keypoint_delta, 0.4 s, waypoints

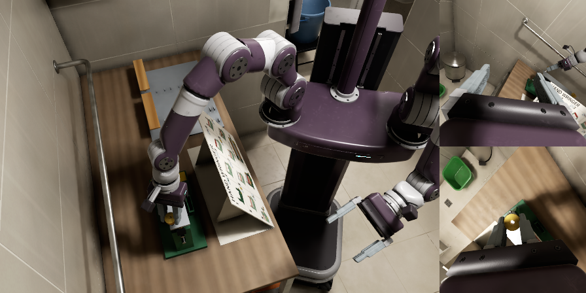R -164 930 459, -3 97 -26, -97 4 23, 29. L 269 826 348, -84 32 -44, -54 -34 77, 94. Base. Camera 1170, -2 80 60, 100 3 0

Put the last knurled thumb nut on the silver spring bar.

R503524503492499499500498497 L501500501501499501501499500 B500500500
